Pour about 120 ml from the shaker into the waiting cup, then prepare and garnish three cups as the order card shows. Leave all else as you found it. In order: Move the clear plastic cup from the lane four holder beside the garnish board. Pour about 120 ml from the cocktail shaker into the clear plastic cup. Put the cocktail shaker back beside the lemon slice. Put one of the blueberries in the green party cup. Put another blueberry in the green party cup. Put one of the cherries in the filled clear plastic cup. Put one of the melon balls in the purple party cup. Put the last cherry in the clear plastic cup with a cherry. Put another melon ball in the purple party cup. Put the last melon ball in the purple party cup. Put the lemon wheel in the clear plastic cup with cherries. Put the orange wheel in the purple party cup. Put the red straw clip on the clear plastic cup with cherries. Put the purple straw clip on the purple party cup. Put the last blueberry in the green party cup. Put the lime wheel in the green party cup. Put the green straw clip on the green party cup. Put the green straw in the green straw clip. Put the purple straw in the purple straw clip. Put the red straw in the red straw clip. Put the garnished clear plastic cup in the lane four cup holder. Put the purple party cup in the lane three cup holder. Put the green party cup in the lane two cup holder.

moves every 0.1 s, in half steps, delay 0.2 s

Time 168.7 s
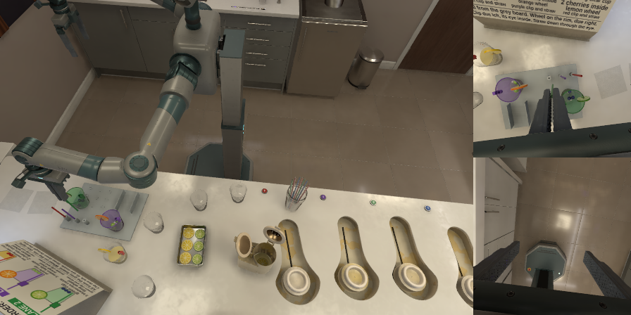C555 R319702550500600500508500600128e363649621 L343738372492599486402495517005e431691374

L498504585503500507500
L500516565503500507500
L501516545
hold
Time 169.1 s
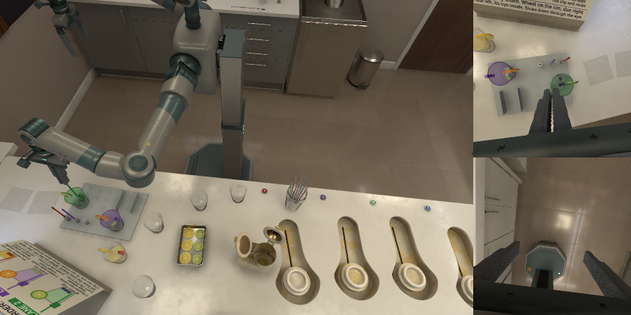C555 R318702550500600500508500600128e363649621 L342737387488598486402490517005e430692375

L502502511
hold
hold
L504496503
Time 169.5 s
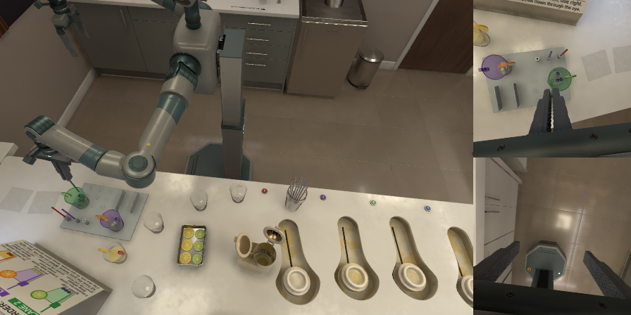C555 R319702549500600500508500600128e363649621 L341738390487598487402489517005e430692375

L504496503
hold
L502500498
L501506494
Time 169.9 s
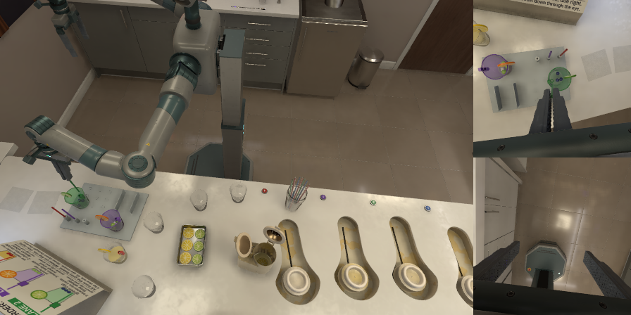C555 R319702550500600500508500600128e363649621 L341738390487598487402489517005e430692375

L500510490498500500500
L498514489
L498518491
L499522496
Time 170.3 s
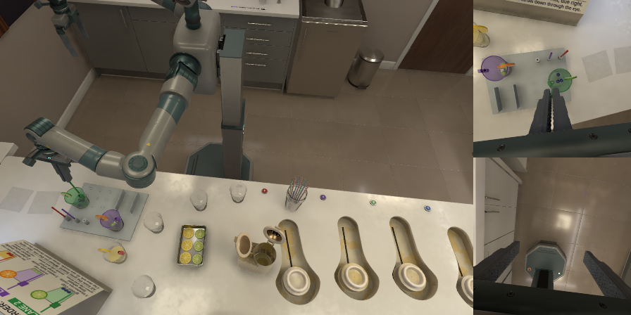C555 R319702550500600500508500600128e363649621 L341740388487598487402489517005e430692375

L500524500
L500526502
L500536502
L497552504
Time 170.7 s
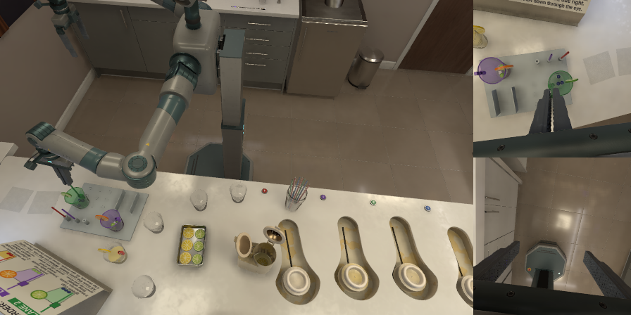C555 R319702550500600500508500600128e363649621 L340745387487598486402490517005e430692375

L497566504
L495574503
L495566503
L497554504
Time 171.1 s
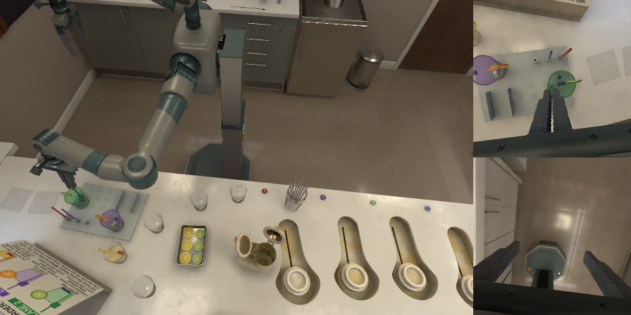C555 R319702550500600500508500600128e363649621 L339758387487598487402490517005e430694375

L500534502
hold
hold
hold
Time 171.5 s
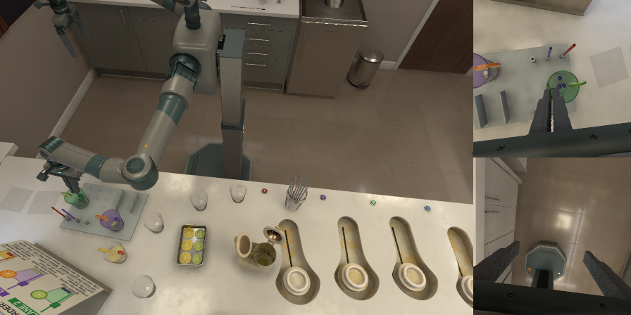C555 R319702550500600500508500600128e363649621 L338764387487598486402489517005e430696375

L502498502500500498513
hold
L502498502500500500500
hold
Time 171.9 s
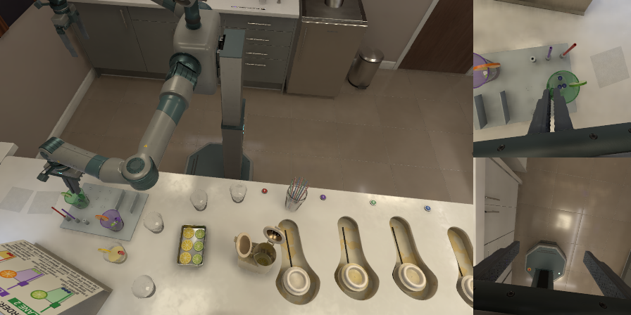C555 R319702550500600500508500600128e363649621 L338764387488598487402490517018e429696375

L504494503
L506484503
L504468499500502500500
L501444486498508498500
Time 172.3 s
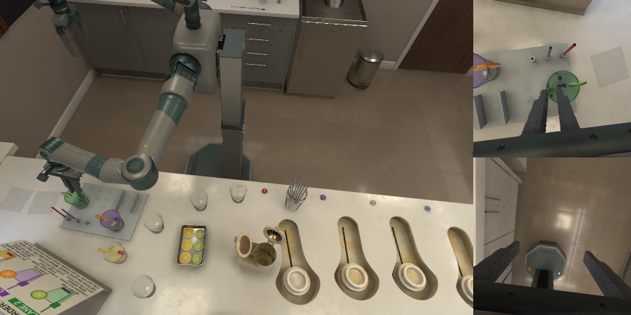C555 R319702549500600500508500600128e363649621 L339764387487598487402490517018e430696375

L496428469499516496500
L490442449497524493500
L484470434498532491500
L480500425498536489500
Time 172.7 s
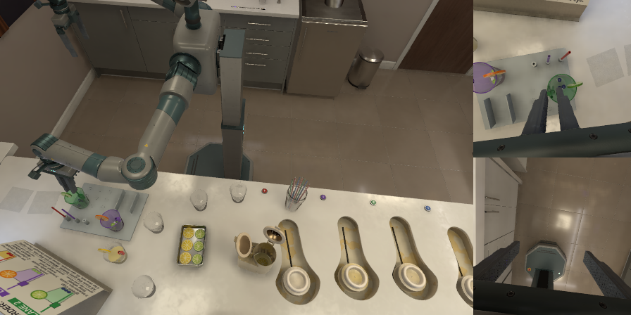C555 R319702550500600500508500600128e363649621 L338753382489598487404492525018e429695375

L480514423498536489503
L483520440498530491500
L490518457497520495500
L496512481496512497500
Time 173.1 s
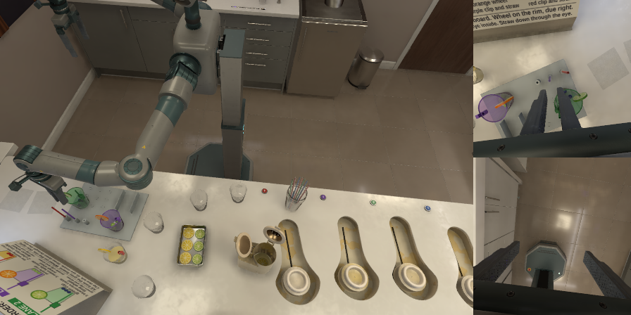C555 R318702549500600500508500600128e363649621 L333756368493599489412499547021e424699377

hold
hold
hold
hold
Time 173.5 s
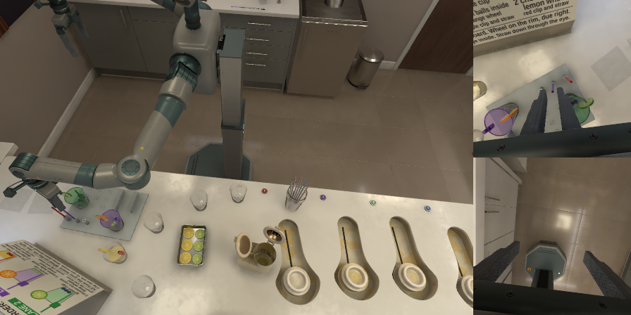C555 R319702550500600500508500600128e363649621 L333757366493599488413500550021e422701377

L502506500500500502497
L502516500
L502528500
L502538502500498500497
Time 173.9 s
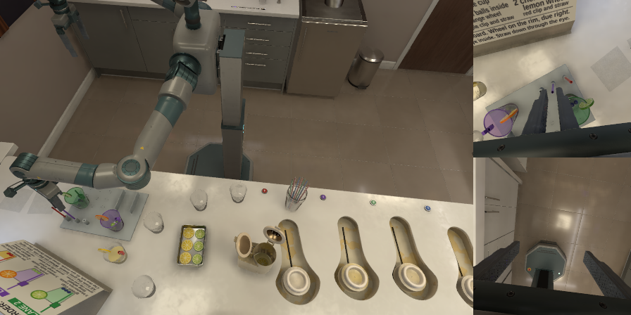C555 R319702549500600500508500600128e363649621 L333758366493599488413500550018e423701377

L502536502
L502528502
L502514502
hold
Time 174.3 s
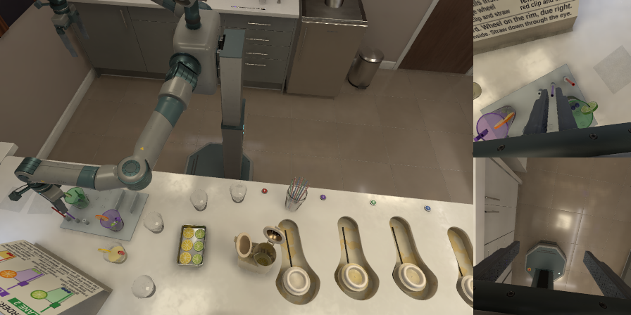C555 R319702549500600500508500600128e363649621 L332765366493599488413500549015e423702377

hold
L504498503500500500497
hold
L504498503500500500497
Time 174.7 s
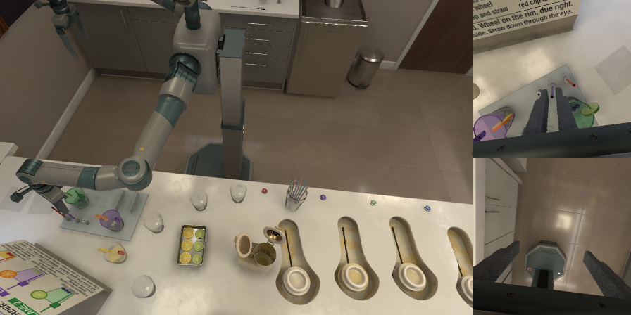C555 R319702550500600500508500600128e363649621 L332766366493599488413500549012e423703377

hold
L502496502500500502497
hold
L504494503
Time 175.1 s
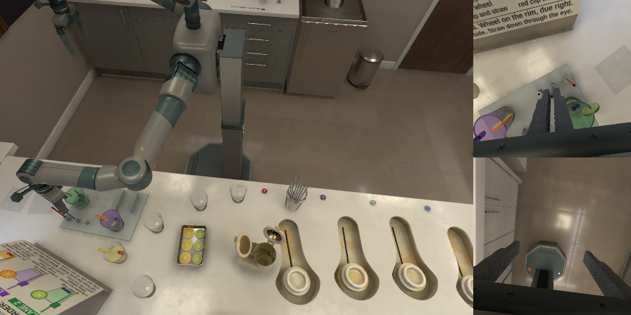C555 R319702550500600500508500600128e363649621 L332766366493599488413500549005e423703377

L504484503
L504470503
L502448500500500500507
L508428502
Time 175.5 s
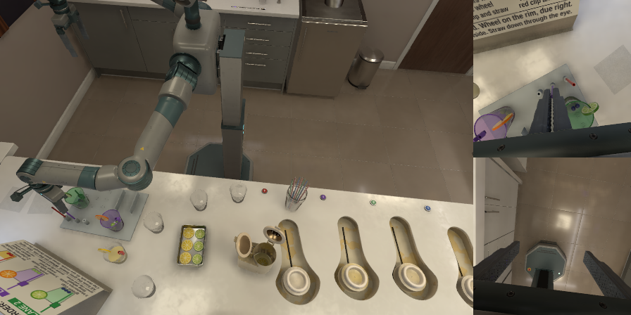C555 R319702549500600500508500600128e363649621 L332764366492599488413499549005e423702377

L531412500500500502500
L557404499499500504500
L582404498499500504500
L594410498501500504500
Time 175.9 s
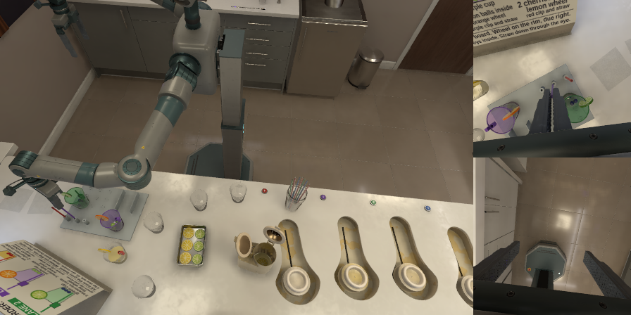C555 R318702549500600500508500600128e363649621 L336750366491599487413499549005e427696375

L602426499503500505500e610390491
L608446499503500505500e616384502
L616466498503500505500e622386513
L623482497503500507500e630400523
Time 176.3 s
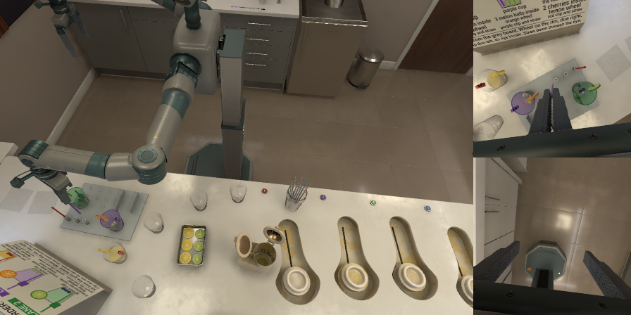C555 R319702550500600500508500600128e363649621 L354736365488598487413496549005e447675373

L627490498503500507500
L627496498503500507500
L616500498
L598506499502500502500
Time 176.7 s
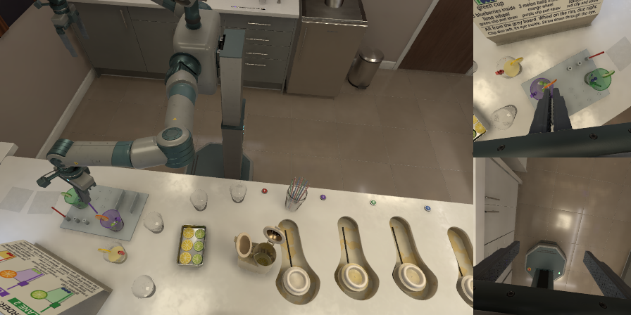C555 R319702550500600500508500600128e363649621 L378734364483598488414491550005e471658379

L567516499
L539524499
L518518501500500500500
hold
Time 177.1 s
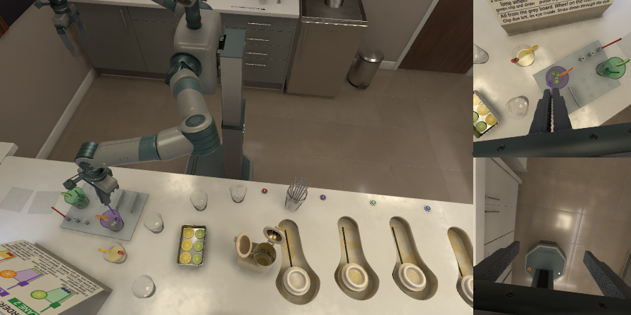C555 R319702550500600500508500600128e363649621 L389737364482598489414490550005e483654383

hold
hold
hold
hold
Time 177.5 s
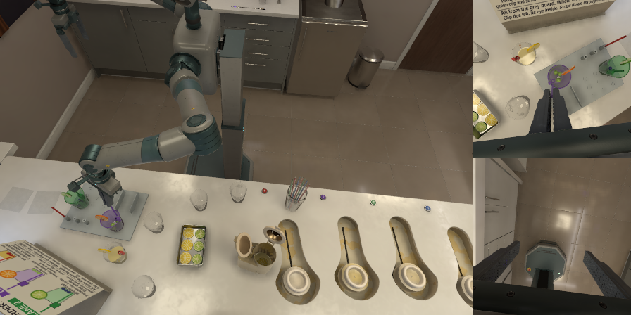C555 R319702549500600500508500600128e363649621 L389738364482598489414490550005e484654383

L498498498
L495498495
L492500490
L492502490
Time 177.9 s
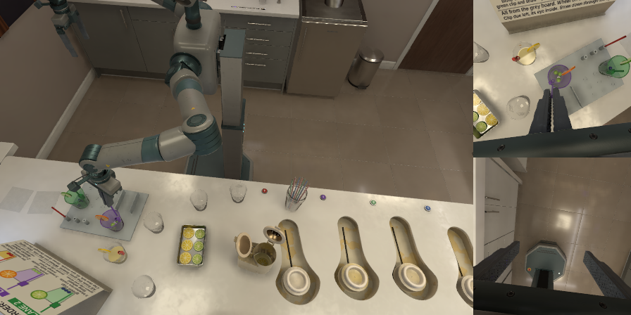C555 R319702550500600500508500600128e363649621 L389738363482598489414490550005e484654383

L493508493
L496514499498500500500
L500518502
L502520502
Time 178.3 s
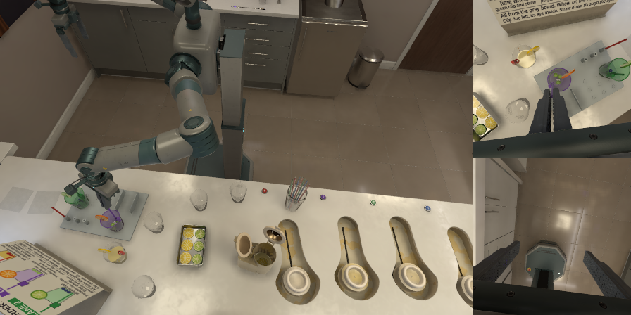C555 R319702549500600500508500600128e363649621 L387740361483598489414490550005e482655382

L502520502
L500522502
L500528502
L497538504
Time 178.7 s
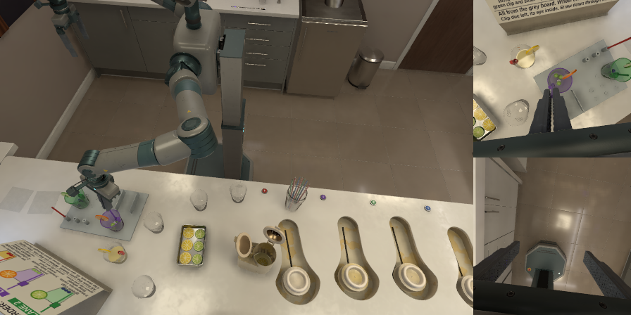C555 R319702550500600500508500600128e363649621 L387744361483598488414491550005e480656382

L497550504
L497558504
L495564503
L495562503
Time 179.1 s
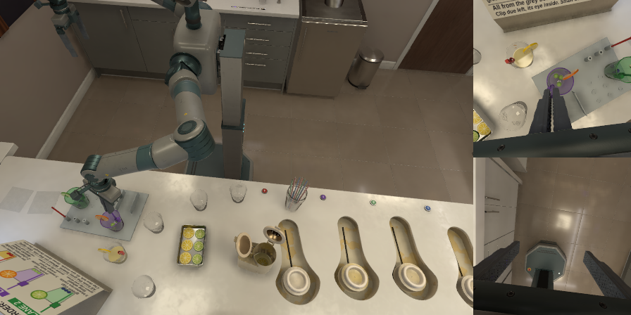C555 R319702550500600500508500600128e363649621 L386753362483598488414491550005e478658380

L498552502
L500538502
L502520502
L502506502
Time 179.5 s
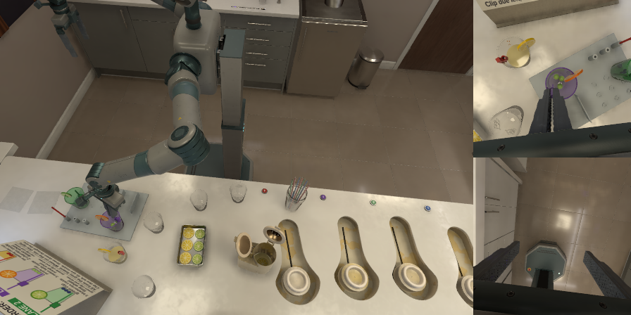C555 R319702549500600500508500600128e363649621 L385763362483598488414491550005e474661378

hold
hold
L502498502500500500513
hold
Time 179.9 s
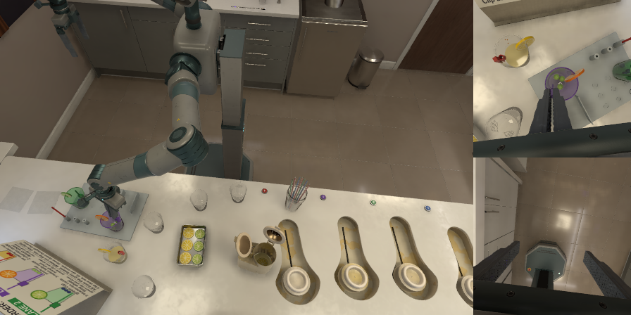C555 R319702550500600500508500600128e363649621 L385764362483598488414491550005e473661378

hold
hold
L504490503
L506478501e506502501
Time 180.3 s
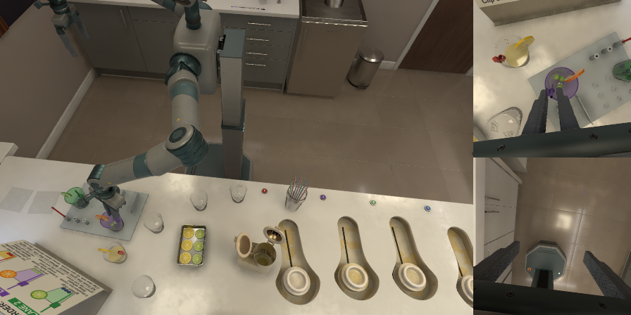C555 R319702549500600500508500600128e363649621 L385764362483598488414491550018e473661378

L500456502e510500502
L489432504
L466416506500500498500
L437416508
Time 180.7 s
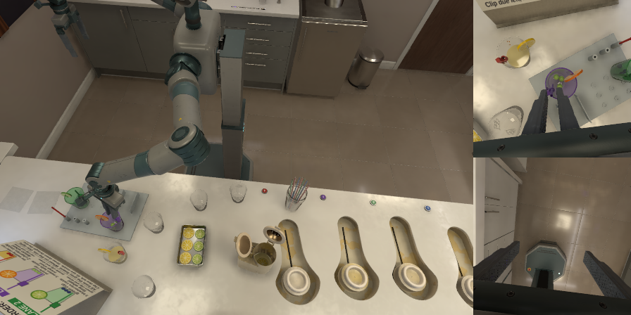C555 R319702549500600500508500600128e363649621 L384758362483598488414491550018e475660379

L412434511501500496500
L400458513499500496500
L394480512499500494500
L387492513
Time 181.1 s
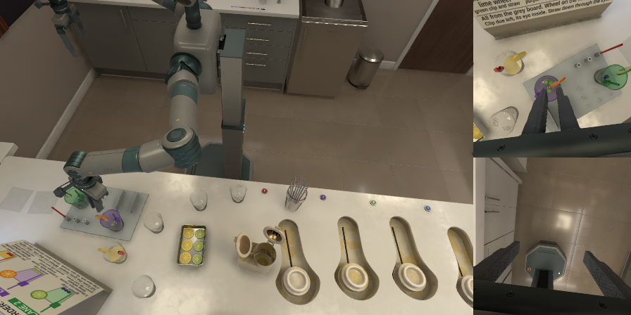C555 R319702550500600500508500600128e363649621 L371746363485598488414493550018e465664376

L383500514499500496500
L385506514499500496500
L387516515499500496503
L387528515499500496500
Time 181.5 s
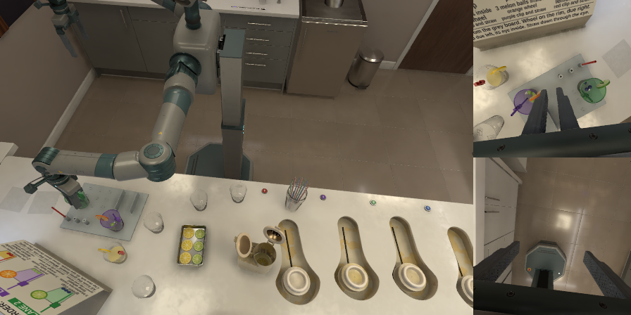C555 R319702549500600500508500600128e363649621 L350746365489599489413496550018e443681373

L391540514499500496500
L402548513497500495500
L422542511
L446532508
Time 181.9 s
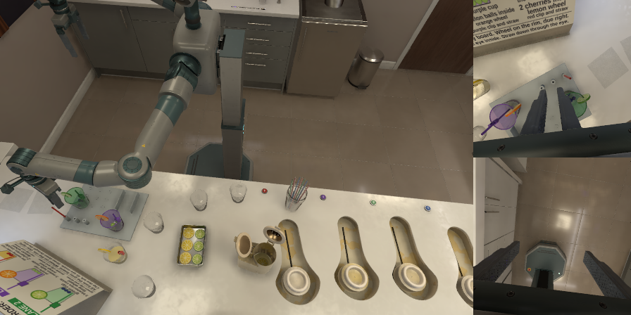C555 R318702549500600500508500600128e363649621 L330752367492599489413498550021e420699378

L469516504
L487506502498500500500
hold
hold
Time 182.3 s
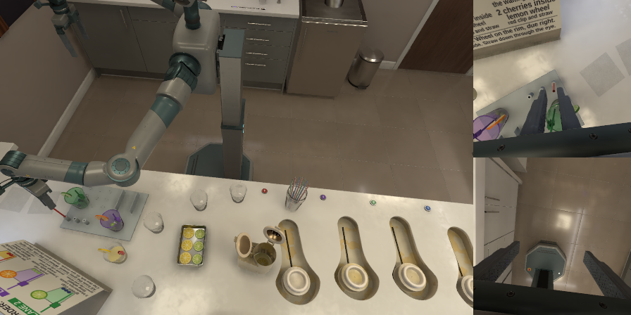C555 R319702550500600500508500600128e363648622 L322757368493599488413500550021e411704382

hold
hold
L504504503500500502497e498498500
L504514501
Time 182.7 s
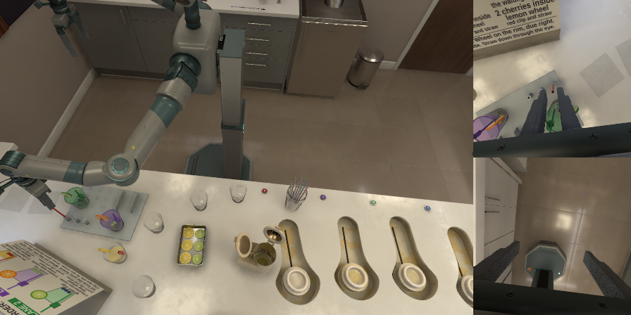C555 R319702550500600500508500600128e363649621 L322757368493599488413500550021e410705382

L502528500500500502497
L502538502
L500536502
L500526502
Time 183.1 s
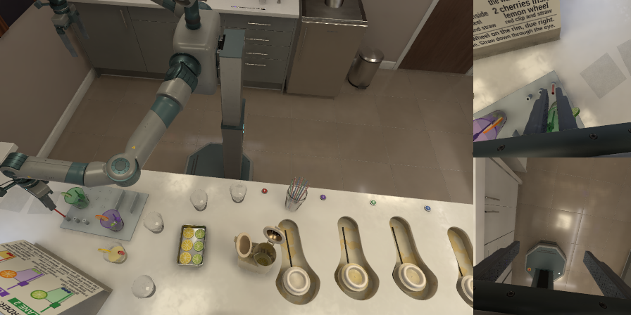C555 R319702550500600500508500600128e363649621 L322762368493599488413500550015e412705381

L502514502
hold
L504498503500500500497
hold
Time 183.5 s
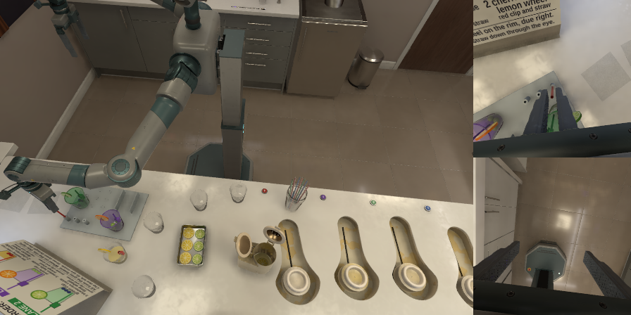C555 R318702550500600500508500600128e363649621 L321766368493599488413500550015e412706382

L502496502500500500497
hold
L504496503498500500497
hold
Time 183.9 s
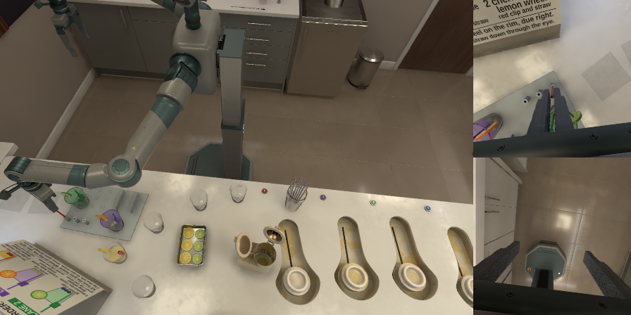C555 R319702550500600500508500600128e363649621 L321766368493599488413500550008e411706382

hold
hold
L502486502
L502472502500500500507
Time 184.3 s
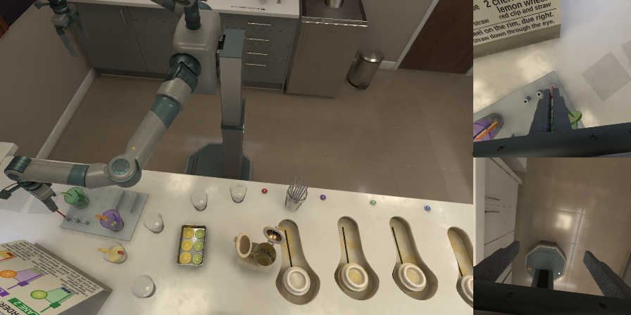C555 R319702550500600500508500600128e363649621 L321766368493599487413500550005e411706382

L502448502
L508430500
L533418488500500502500
L564420474
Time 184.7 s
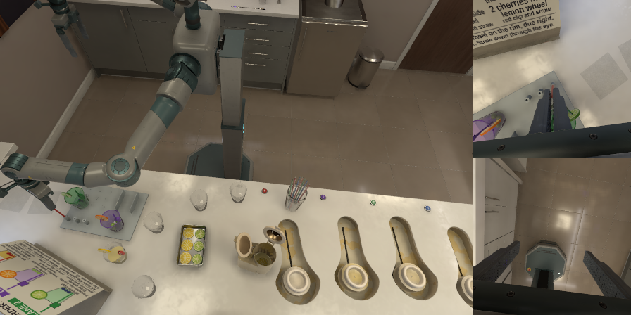C555 R319702549500600500508500600128e363649621 L321758368493599487413500550005e411704382

L589434462501500504500
L604452455
L609468452503500505500
L609478452
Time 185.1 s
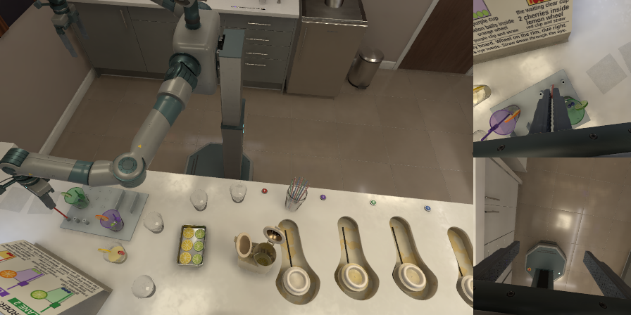C555 R319702549500600500508500600128e363649621 L335747362491599487413498550005e425695376

L611484452501500504500
L613486451501500504500e608404499
L616484449501500504500e609414507
L618486450501500504500
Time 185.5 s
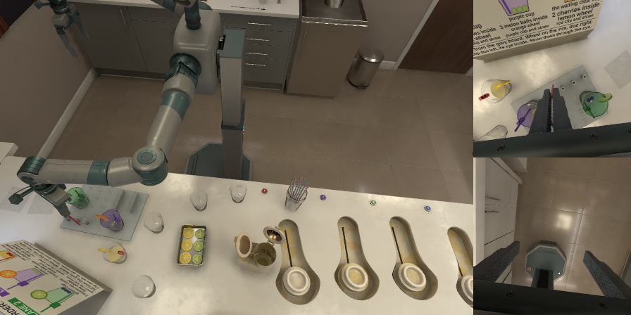C555 R319702549500600500508500600128e363649621 L354744352488599487413496550005e447677373

L618486450501500504500
L616488449501498504500
L609488452501500504500
L604488455501500504500
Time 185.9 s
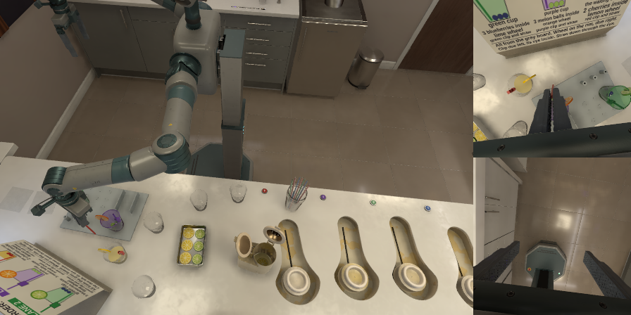C555 R319702550500600500508500600128e363649621 L375742343485598488414493550005e466664376

L604490455501500504500
L603492455
L585494463500500502500
L556496476
